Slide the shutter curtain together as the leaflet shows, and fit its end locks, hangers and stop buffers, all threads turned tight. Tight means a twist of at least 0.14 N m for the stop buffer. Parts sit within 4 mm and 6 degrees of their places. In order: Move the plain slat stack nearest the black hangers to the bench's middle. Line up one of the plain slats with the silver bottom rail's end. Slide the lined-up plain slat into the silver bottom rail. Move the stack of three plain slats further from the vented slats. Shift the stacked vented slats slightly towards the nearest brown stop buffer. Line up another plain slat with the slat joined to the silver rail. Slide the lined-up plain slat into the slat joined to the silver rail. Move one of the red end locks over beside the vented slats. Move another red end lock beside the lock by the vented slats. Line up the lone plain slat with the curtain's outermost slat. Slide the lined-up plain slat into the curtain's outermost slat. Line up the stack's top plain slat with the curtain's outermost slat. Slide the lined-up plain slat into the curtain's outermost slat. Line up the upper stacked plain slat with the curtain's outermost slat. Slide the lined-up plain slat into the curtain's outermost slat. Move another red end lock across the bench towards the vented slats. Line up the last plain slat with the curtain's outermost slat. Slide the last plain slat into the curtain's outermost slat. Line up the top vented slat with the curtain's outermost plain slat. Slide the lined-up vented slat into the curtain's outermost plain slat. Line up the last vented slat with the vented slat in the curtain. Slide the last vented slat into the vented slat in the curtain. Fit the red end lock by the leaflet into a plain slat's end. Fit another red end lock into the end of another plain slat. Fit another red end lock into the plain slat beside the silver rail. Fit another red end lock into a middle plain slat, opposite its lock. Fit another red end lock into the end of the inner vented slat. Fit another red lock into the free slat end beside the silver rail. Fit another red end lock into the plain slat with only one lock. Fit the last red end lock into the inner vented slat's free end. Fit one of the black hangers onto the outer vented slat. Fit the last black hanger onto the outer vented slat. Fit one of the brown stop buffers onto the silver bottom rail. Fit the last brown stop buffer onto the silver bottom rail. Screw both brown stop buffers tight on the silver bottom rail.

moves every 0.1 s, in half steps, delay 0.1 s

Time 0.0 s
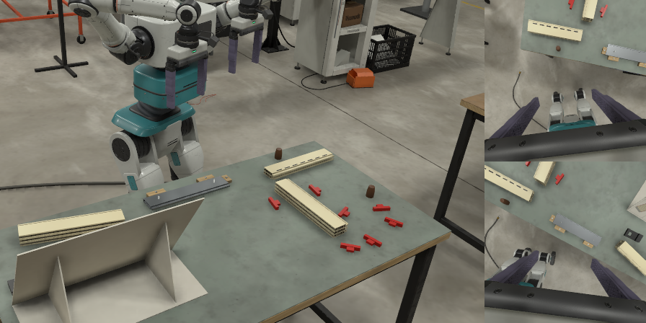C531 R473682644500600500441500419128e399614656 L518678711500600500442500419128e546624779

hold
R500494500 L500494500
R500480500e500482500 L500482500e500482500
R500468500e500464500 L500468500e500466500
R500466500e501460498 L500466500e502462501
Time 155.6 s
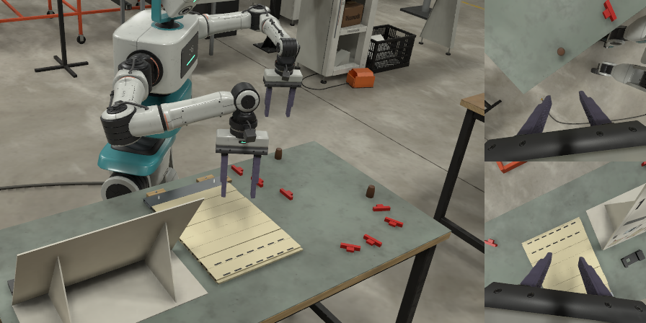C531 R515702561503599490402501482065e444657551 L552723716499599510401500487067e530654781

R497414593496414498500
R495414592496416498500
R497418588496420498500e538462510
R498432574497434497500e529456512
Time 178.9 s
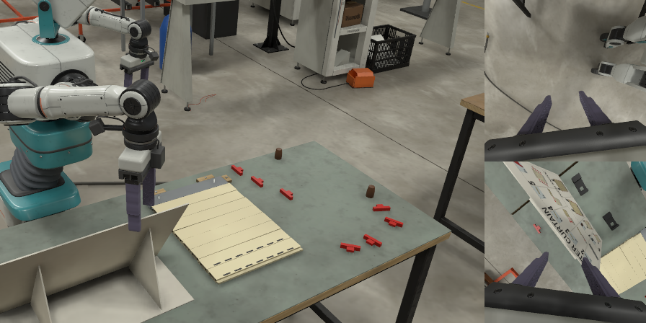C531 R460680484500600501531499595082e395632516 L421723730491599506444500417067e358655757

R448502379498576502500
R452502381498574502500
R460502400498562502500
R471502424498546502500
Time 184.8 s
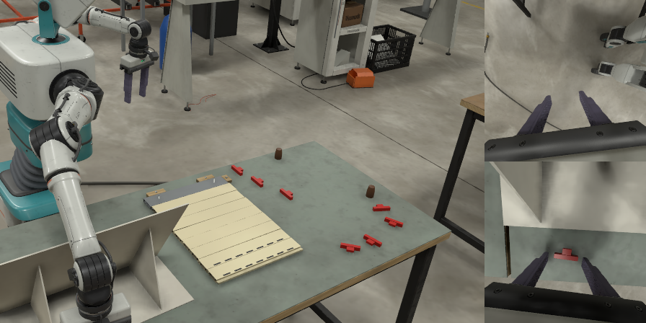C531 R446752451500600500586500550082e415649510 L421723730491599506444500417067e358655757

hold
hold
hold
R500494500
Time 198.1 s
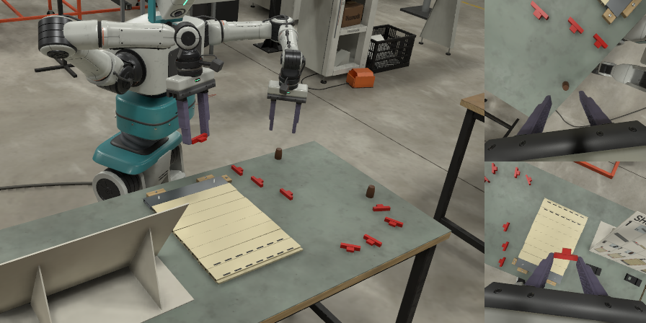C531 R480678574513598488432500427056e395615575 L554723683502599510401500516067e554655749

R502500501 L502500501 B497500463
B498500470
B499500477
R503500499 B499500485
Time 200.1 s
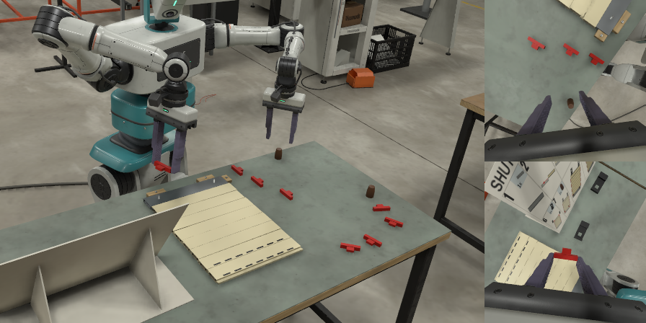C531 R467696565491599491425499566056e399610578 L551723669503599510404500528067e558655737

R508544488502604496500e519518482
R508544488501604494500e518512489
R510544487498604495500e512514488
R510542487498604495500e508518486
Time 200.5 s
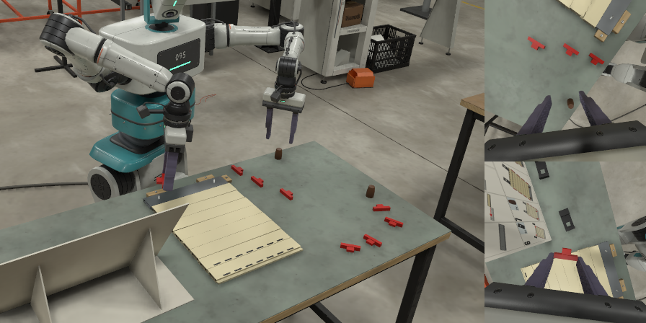C531 R469707562490600501505500600056e405615573 L551723669503599510404500528067e558655737

R510544487498604495500e510512492
R510544487498604495500e513506495
R511542485497604497500e509514489
R512542483496604498500e511512490
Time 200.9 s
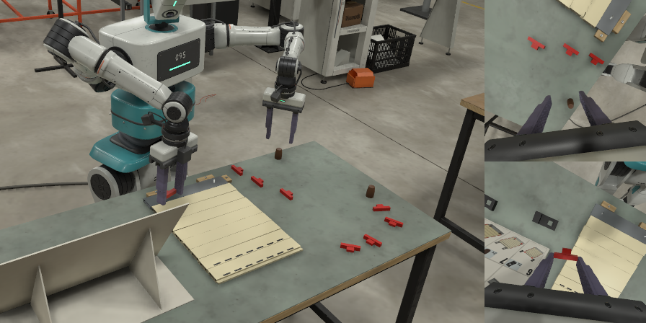C531 R471716559496600505575500566056e408617571 L551723669503599510404500528067e558655737

R512544483496604498500e509516489
R509544484495604498500e512512492
R509544484494606499500e512514492
R510542483496606500500e514520489
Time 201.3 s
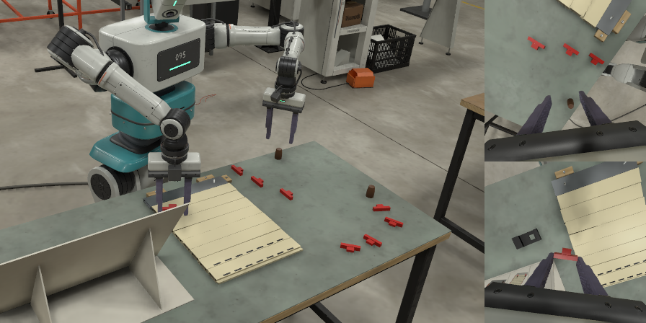C531 R473726555500600503600500493056e411620569 L551723669503599510404500528067e558655737

R510544483496604500500e520518489
R507546484496600500500e523520488
R506556487497586501500e531522490
R505566489499566502500e539524491
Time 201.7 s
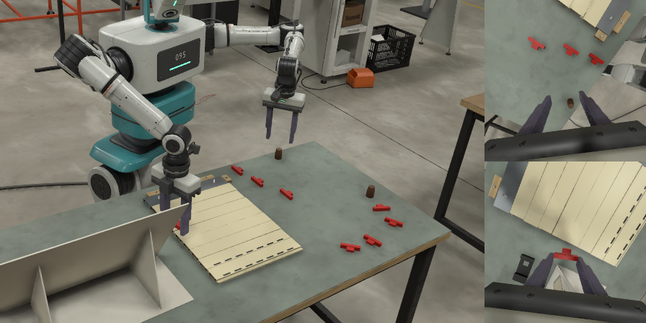C531 R475737552500600500570500428056e416625567 L551723669503599510404500528067e558655737

R502562495499538502500
R501552498
R500546500498502499500
R500540500
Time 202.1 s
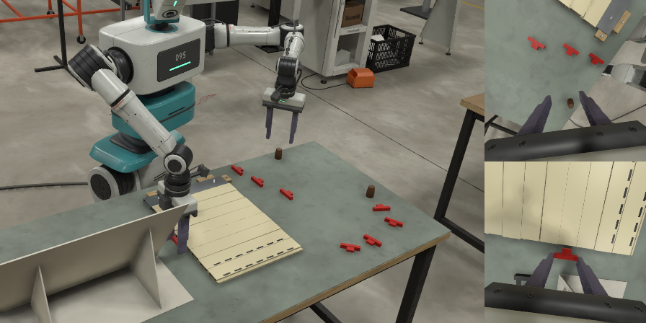C531 R476748551499600500556500417056e422629566 L551723669503599510404500528067e558655737

R500524500
R500508500
hold
hold
R500502500
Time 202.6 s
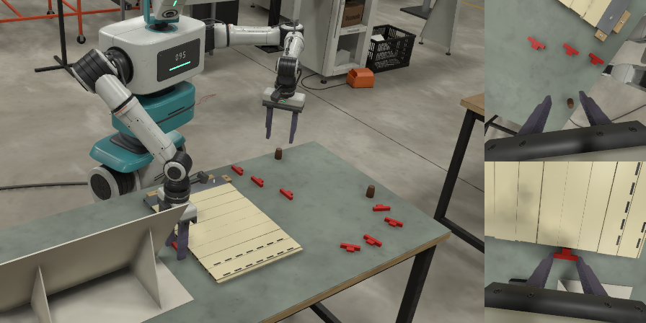C531 R476752551500600500556500417056e425631565 L551723669503599510404500528067e558655737

R501502498
R506502501
R509502504
R515502511
R518502513
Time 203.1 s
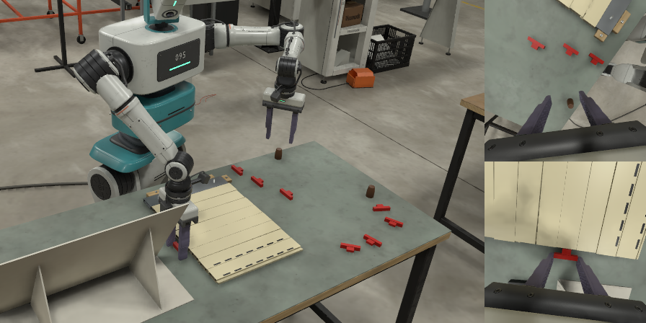C531 R477752551500600500556500417056e426631565 L551723669503599510404500528067e558655737

R511502509
hold
hold
R500502500
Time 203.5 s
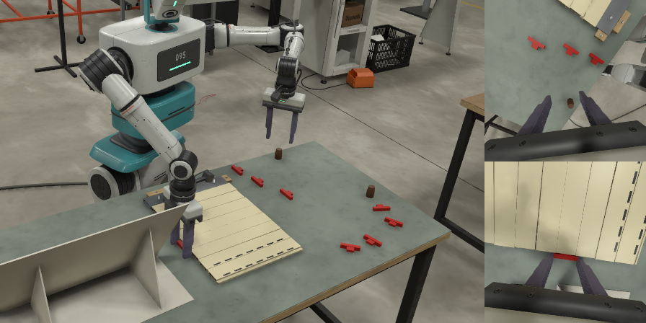C531 R479752553500600500556500417056e428631566 L551723669503599510404500528067e558655737

R500502500500500500510 L495502498500502500514
R500502500500500500509 L469512490497518501500
L438526481495536502500
L411536473494550504500
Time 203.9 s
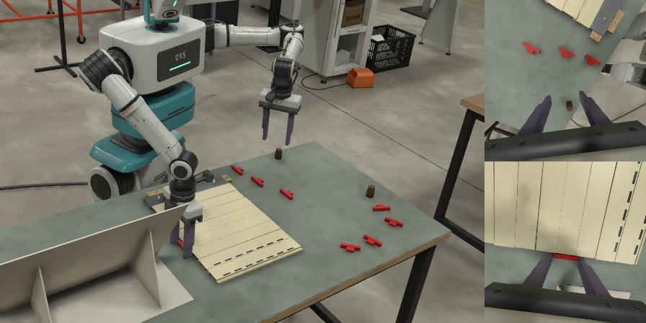C531 R479752553500600500556500417066e428631566 L547725668503600508407500537071e558656736

L395540470493558506500
L391542468493560506500
R500498500 L397544470493556506500e495522445
R500488500e486500496 L421544479495542506500
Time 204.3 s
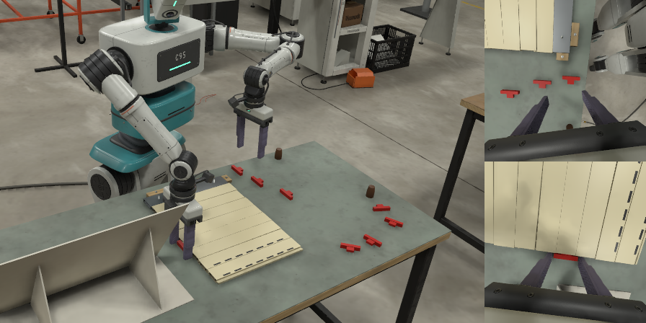C531 R479752553500600500556500417065e428631566 L522735660502600502435500576081e558662724

R500474500e474500495 L453538487498526505500
R500444500e462486500 L478524494498512504500
R500418500e459468508
R502414501
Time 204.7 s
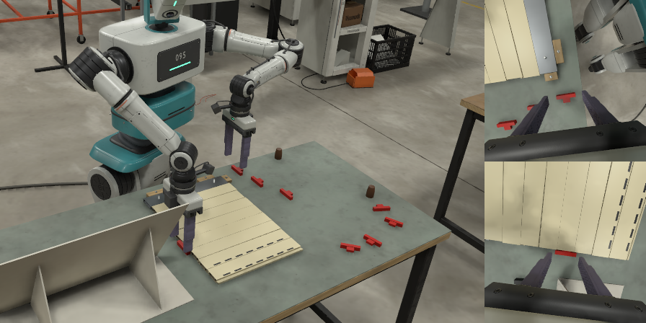C531 R479741553500600500556500417065e420628566 L515741659500600500445500583081e557665720

R499428502
R500460500
R500488500 L500500500
hold
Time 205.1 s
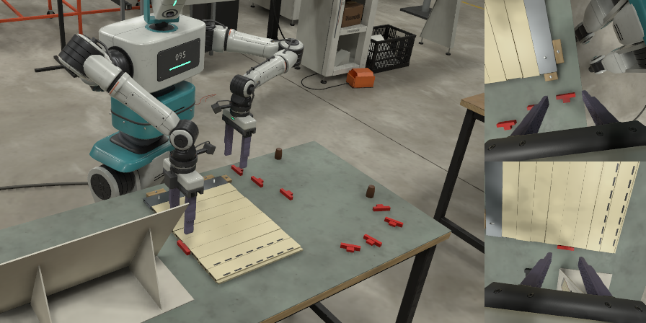C531 R479731553500600500556500417065e417624568 L515741659500600500445500583081e557665721

hold
L502526501
L503550503500498500500
L503554503
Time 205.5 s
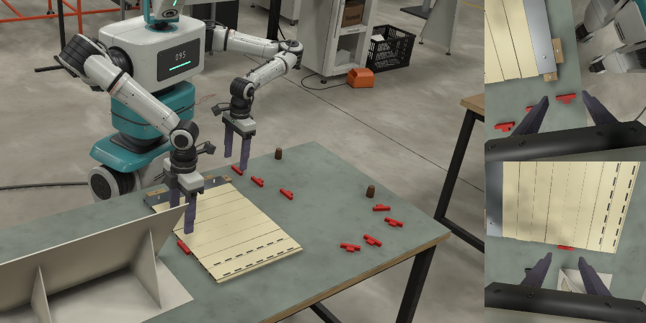C531 R479731553500600500556500417065e417624568 L515745659500600500444500583081e557666721

L500544500
L498526499
hold
hold
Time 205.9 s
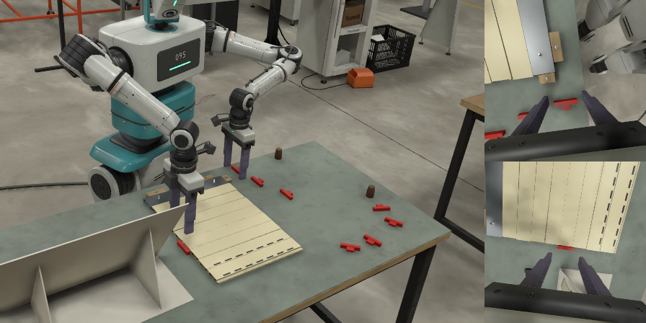C531 R479731553500600500556500417065e417624568 L515752659500600500444500583081e556672721

L502502501500500500469
hold
hold
hold
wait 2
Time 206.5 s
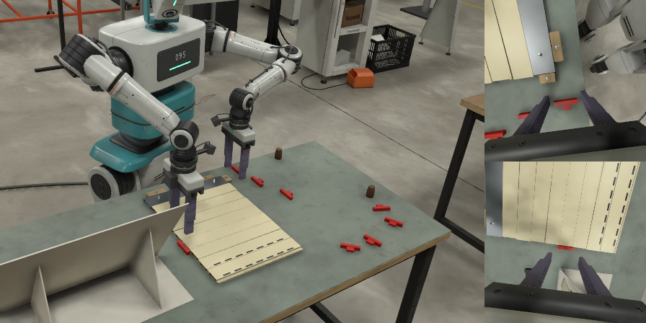C531 R479731553500600500556500417065e417624568 L516752659500600500444500583056e557672721

hold
hold
L498496499500500500494
L498466499500498500500
L502434496500492500500
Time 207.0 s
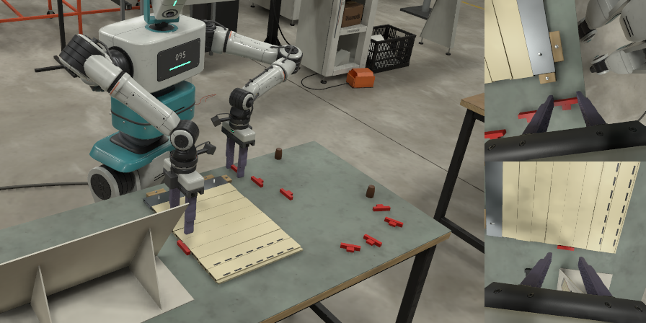C531 R479731553500600500556500417065e417624568 L516749659500600500443500582055e557670721

L507428484500464500500e501460489
L514444469500434500500e499470482
L518470460502416501500e494488471
L518492456502406501500e493500468
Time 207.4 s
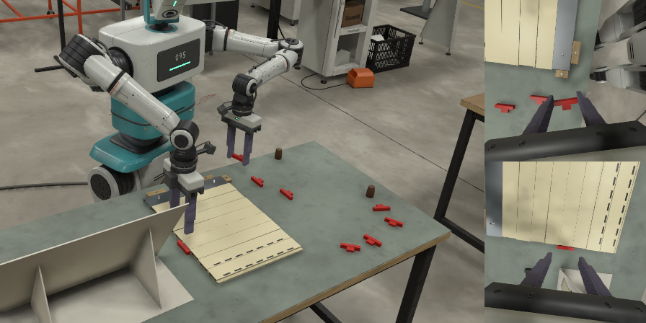C531 R479731553500600500556500417065e417624568 L518737653500600501414499551055e557664718

L519500454498402499500
L521502455498402499500
L521498455498402499500
L518500456500402500500
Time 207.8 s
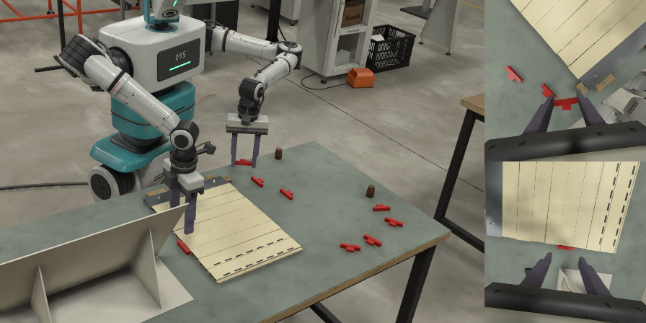C531 R479731553500600500556500417065e417624568 L523737643500600500402500479055e555666711

L521500455500402500500e490498469
L521500455500402500500
L521500455498402499500
L518500456499402497500
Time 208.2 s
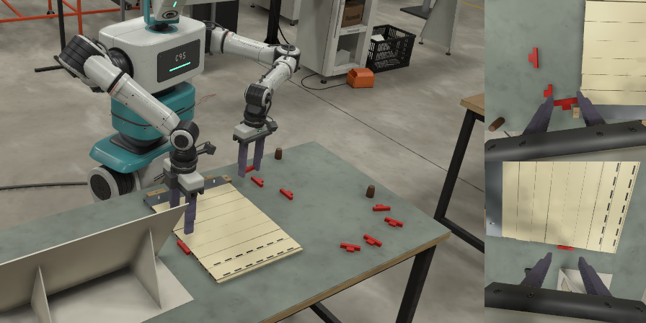C531 R479731553500600500556500417065e417624568 L527737633499600500442500418055e552666704

L520500456500402500500
L521500455498402499500e484502468
L521500455498402499500e483496466
L518504456498406499500
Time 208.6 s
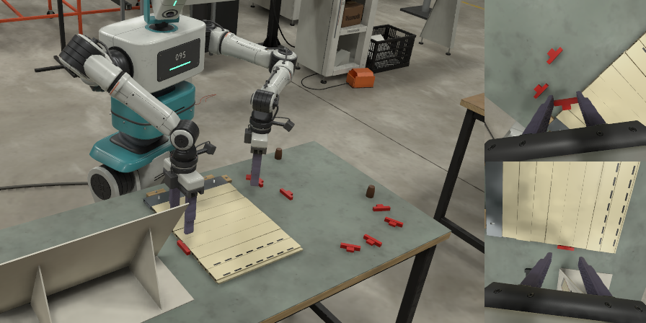C531 R479731553500600500556500417065e417623568 L531737624500600501513501401055e548667696

L515524463498422499500
L512542473498442499500
L506552487500468500500
L502548495
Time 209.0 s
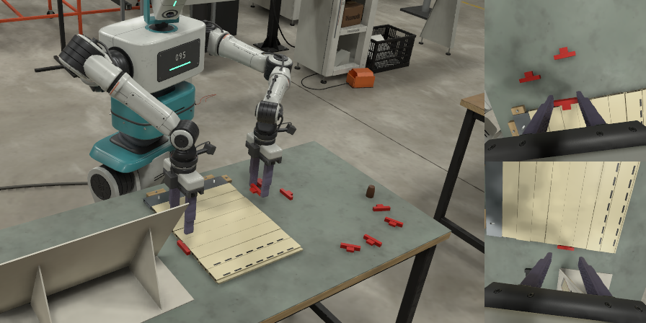C531 R479731553500600500556500417065e417624568 L534745618499600500555501417055e545672692

L501542498499498497500
L500538500
L500522500
hold
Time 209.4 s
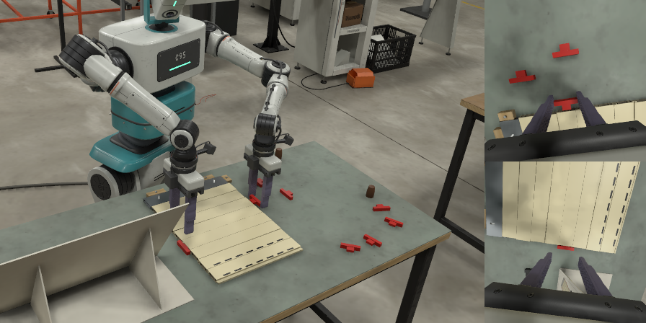C531 R479731553500600500556500417065e417624568 L534752617500600500556500417055e544675691

L499506502
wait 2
L499504502500502500500
L499502502
L495500498
L489500495
L481500489
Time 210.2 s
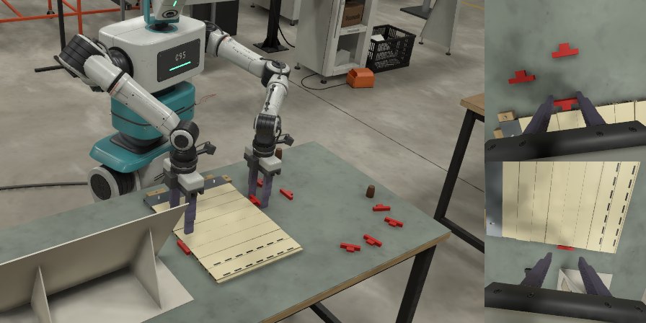C531 R479731553500600500556500417065e417624568 L533752617500600500555500417055e543675691

L477500487e490494484
L486500492
hold
hold
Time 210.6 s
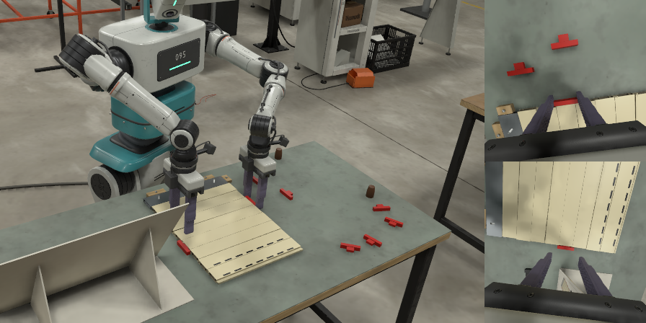C531 R479731553500600500556500417065e417624568 L530752615500600500555500417055e542675689

hold
L500500500500500500510
L500500500500500500509
hold
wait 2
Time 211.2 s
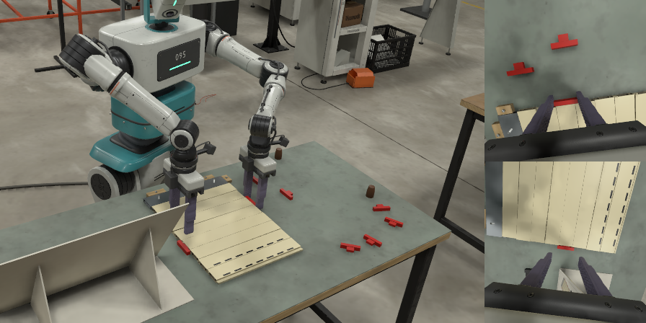C531 R479731553500600500556500417065e417624568 L530752615500600500555500417065e542675689

hold
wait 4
L500494500
L500484500
L502464501
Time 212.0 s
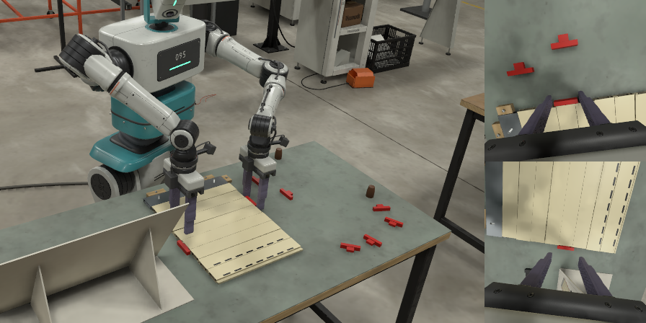C531 R479731553500600500556500417065e417624568 L530751615500600500555500417064e542674689

L505442502
L527438512
L559452529
L585470541
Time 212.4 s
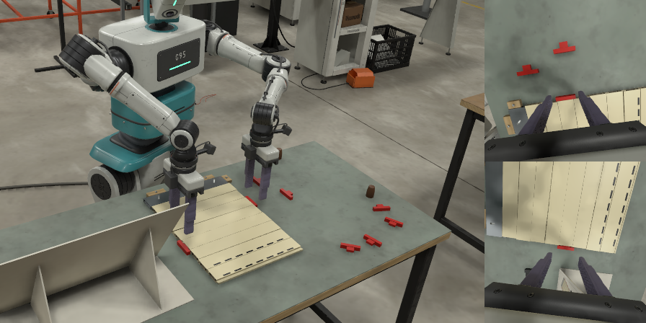C531 R479731553500600500556500417065e417624568 L534740617500600500555499417064e546668693

L596488546500498500500e529488546
L585506539e522494539
L560520527
L532522517
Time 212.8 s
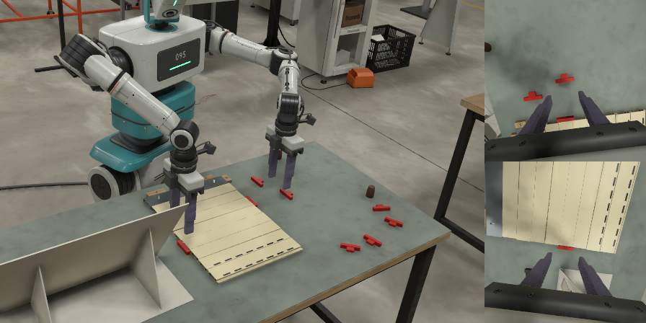C531 R479731553500600500556500417065e417624568 L553738626500600500556500417064e551668702

L514512508
hold
hold
L499500497
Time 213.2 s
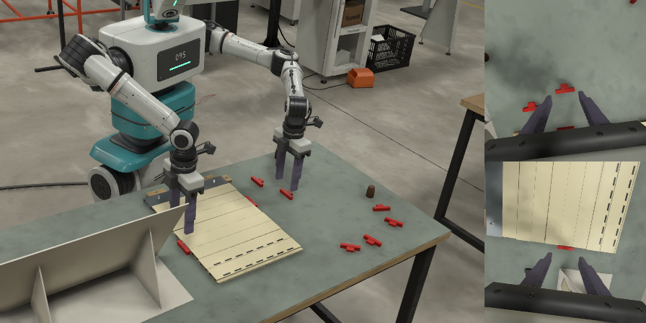C531 R479731553500600500556500417065e417624568 L556741627500600500556500417064e551668703

hold
hold
L500524500500500500517
L501550498
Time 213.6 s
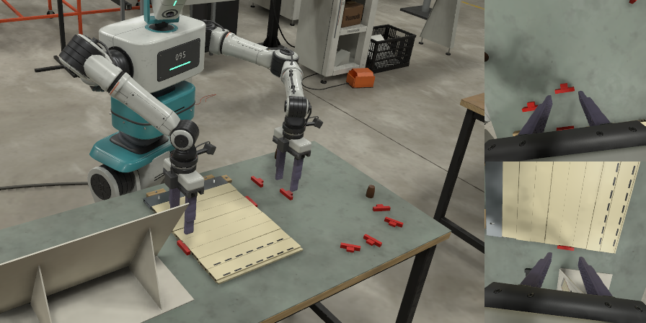C531 R479731553500600500556500417065e417624568 L556741627500600500556499417064e551669702

L500556500501498503500
L500544500
L500526500500500500500
hold
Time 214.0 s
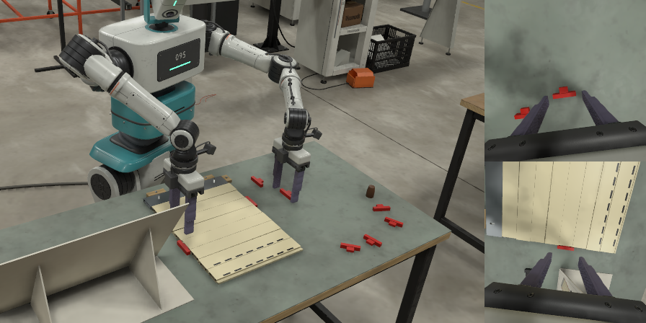C531 R479731553500600500556500417065e417624568 L556752627499600500557501418081e550675701

hold
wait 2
L500500500500500500469
hold
hold
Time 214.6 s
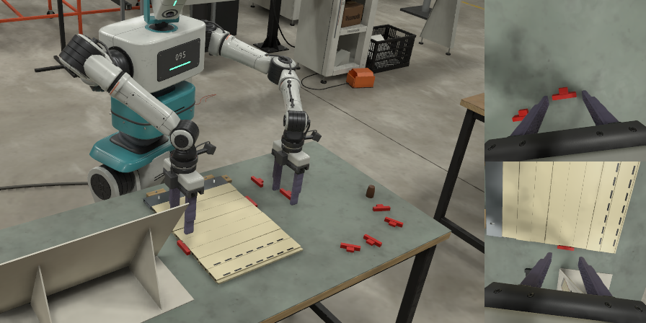C531 R479731553500600500556500417065e417624568 L556752627500600500556500417081e550675701

hold
hold
hold
L498482499
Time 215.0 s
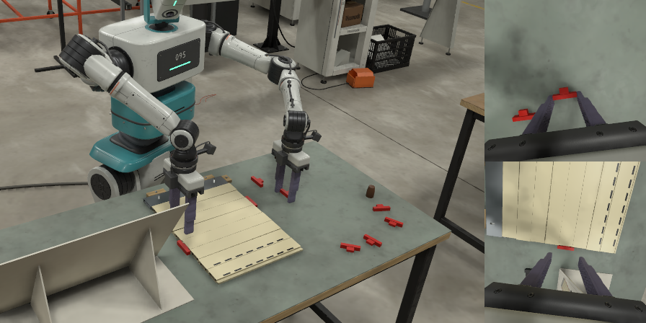C531 R479731553500600500556500417065e417624568 L556752627500600500556500417055e550675701

L498448499500502500494
L494428504500520500500e510460511
L481434507500552500500e510458511
L471458511500578500500
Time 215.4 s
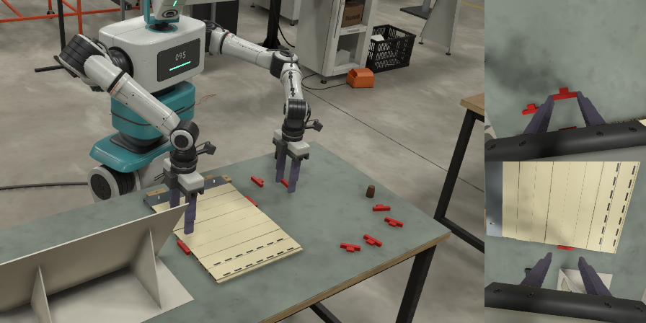C531 R479731553500600500556500417065e417624568 L555741627500600500546500411055e551670702

L466482511502592501500
L466496513502596501500
L464500512502598501500
L464500512500598500500e504494511
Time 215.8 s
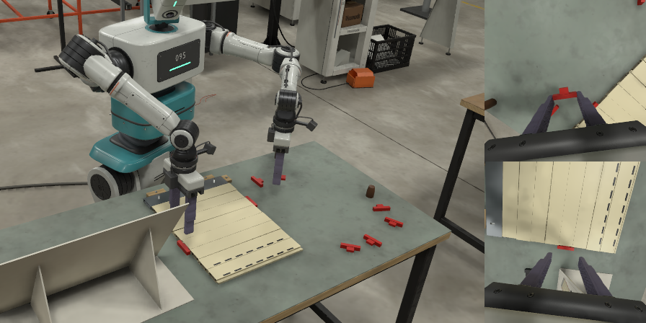C531 R479731553500600500556500417065e417624568 L546737630500600500470500405055e552667705

L464500512500598500500e503494508
L464500512500598500500e503496508
L464502512502598501500e502496505
L466500511502598501500e501498503
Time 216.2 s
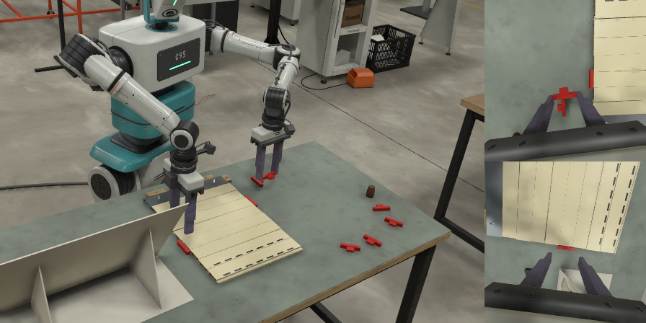C531 R479731553500600500556500417065e417624568 L538737633500600500413500451055e553666706

R500498500 L465500510502598501500e500498500
L464500512500598500500e501498503
L464500512500598500500e501498503
L466500513500598500500e500498500
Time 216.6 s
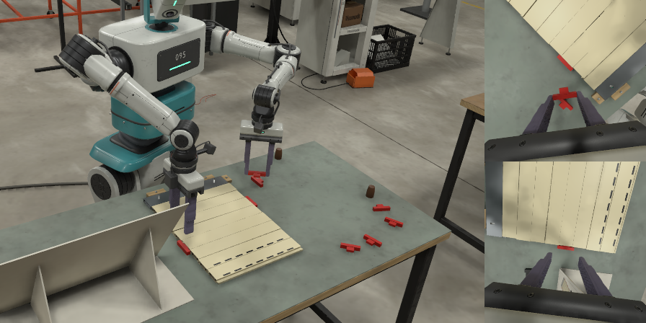C531 R479731553500600500556500417065e417623568 L531737635501600500403501523055e553665707

L464502512502598501500e499498497
L467512509501586503500e499504497
L474534508499568502500e497516497
L484548506500546500500e498522499
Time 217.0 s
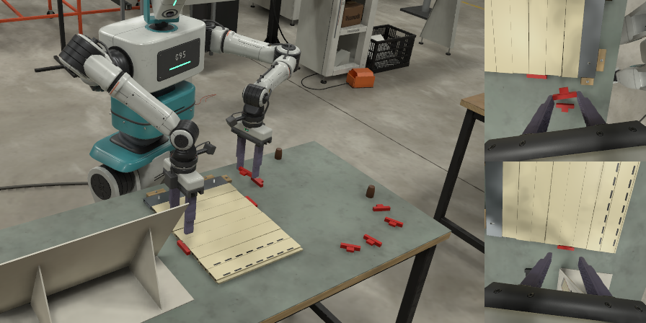C531 R479731553500600500556500417065e417623568 L524741638500600500436500577055e553667706

L493548501498522499500
L497546501
L500542500
L502532501
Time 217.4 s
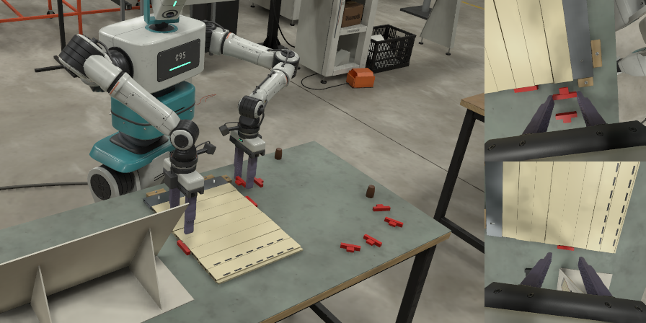C531 R479731553500600500556500417065e417624568 L523751638500600500444500583055e552672706

hold
hold
hold
L500500500
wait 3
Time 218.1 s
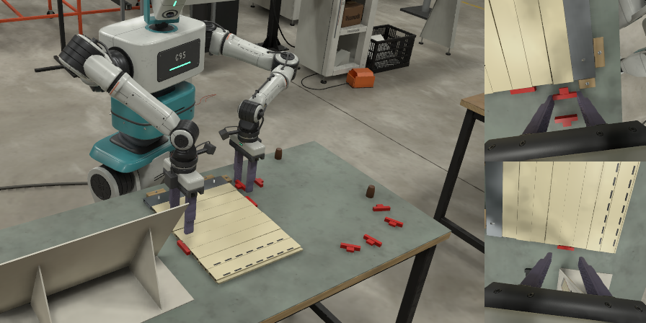C531 R479731553500600500556500417065e417624568 L523752638500600500443500582055e552672706

L500500500500500500510
L500500500500500500509
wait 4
L504500502
L514502508
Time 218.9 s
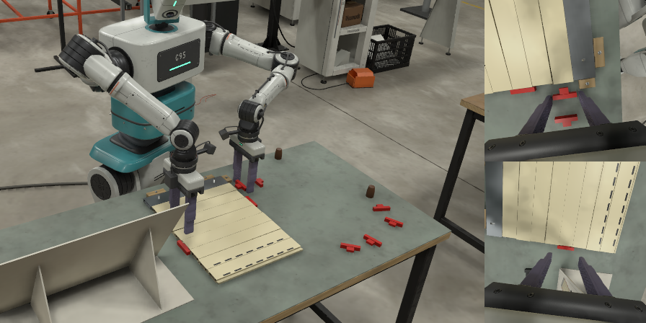C531 R479731553500600500556500417065e417624568 L523752638500600500443500582064e552672706

L519502511
L514502508
hold
hold
